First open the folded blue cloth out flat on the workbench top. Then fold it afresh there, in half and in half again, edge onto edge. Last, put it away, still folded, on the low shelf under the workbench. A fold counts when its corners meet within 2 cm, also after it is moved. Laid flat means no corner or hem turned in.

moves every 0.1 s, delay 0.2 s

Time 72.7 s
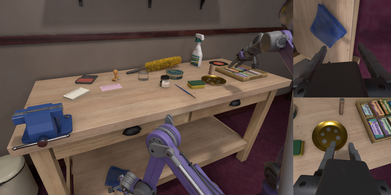C529 R634576489494571570600500508032e631564350 L466738397474586543544550426080e517600353

hold
hold
hold
hold
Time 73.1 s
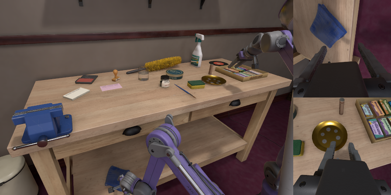C529 R634576489494571570600500508032e631564350 L466738397474586543544550426080e517600353

done
